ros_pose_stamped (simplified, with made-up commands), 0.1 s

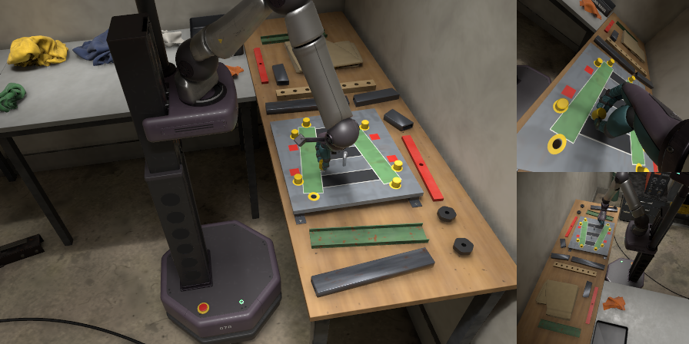R 386 -164 947, 0 1 -100, 8 100 1, 17, tips 15 31 124, 24 64 125, 7 63 125, -10 42 56, -22 41 51. Base. Camera 104 -1042 1804, 7 71 -70, 99 -15 -6
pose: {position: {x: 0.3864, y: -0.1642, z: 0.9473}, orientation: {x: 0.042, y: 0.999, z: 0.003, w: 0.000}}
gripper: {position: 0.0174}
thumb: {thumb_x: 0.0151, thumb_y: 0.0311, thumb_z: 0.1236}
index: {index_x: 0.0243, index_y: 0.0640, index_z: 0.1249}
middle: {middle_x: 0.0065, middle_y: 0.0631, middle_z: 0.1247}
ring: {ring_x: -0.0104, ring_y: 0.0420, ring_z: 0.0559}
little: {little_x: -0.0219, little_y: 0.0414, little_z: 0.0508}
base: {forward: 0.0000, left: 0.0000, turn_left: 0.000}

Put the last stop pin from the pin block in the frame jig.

pose: {position: {x: 0.3539, y: -0.2150, z: 0.9308}, orientation: {x: 0.027, y: 1.000, z: 0.002, w: -0.001}}
gripper: {position: 0.0025}
thumb: {thumb_x: 0.0161, thumb_y: 0.0450, thumb_z: 0.1194}
index: {index_x: 0.0231, index_y: 0.0573, index_z: 0.1229}
middle: {middle_x: 0.0060, middle_y: 0.0566, middle_z: 0.1221}
ring: {ring_x: -0.0102, ring_y: 0.0419, ring_z: 0.0560}
little: {little_x: -0.0214, little_y: 0.0412, little_z: 0.0514}
